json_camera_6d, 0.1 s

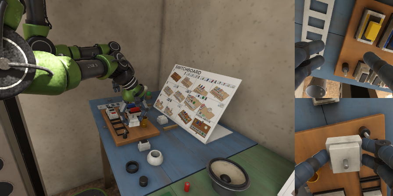R -57 90 626, -4 94 34, -94 8 -33, 38, tips 0 -26 144, 12 28 146, -12 28 146. L -161 -41 888, -3 93 36, 61 30 -73, 51, tips 0 35 145, 12 -33 147, -12 -33 147. Base. Camera 1226, 3 -93 -36
{"right": {"position": [-0.057, 0.090, 0.626], "rotation": [0.338, 0.337, -0.879, -0.940, 0.082, -0.331], "gripper": 0.038, "thumb": [0.000, -0.026, 0.144], "index": [0.012, 0.028, 0.146], "middle": [-0.012, 0.028, 0.146]}, "left": {"position": [-0.161, -0.041, 0.888], "rotation": [0.793, -0.196, 0.577, 0.608, 0.303, -0.734], "gripper": 0.051, "thumb": [0.000, 0.035, 0.145], "index": [0.012, -0.033, 0.147], "middle": [-0.012, -0.033, 0.147]}, "base": [0.000, 0.000, 0.000]}

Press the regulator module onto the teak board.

{"right": {"position": [-0.112, 0.079, 0.670], "rotation": [0.423, 0.334, -0.842, -0.905, 0.104, -0.413], "gripper": 0.023, "thumb": [0.000, 0.000, 0.133], "index": [0.012, 0.004, 0.138], "middle": [-0.012, 0.004, 0.138]}, "left": {"position": [-0.161, -0.041, 0.889], "rotation": [0.793, -0.196, 0.577, 0.608, 0.303, -0.734], "gripper": 0.051, "thumb": [0.000, 0.035, 0.145], "index": [0.012, -0.033, 0.147], "middle": [-0.012, -0.032, 0.147]}, "base": [0.000, 0.000, 0.000]}
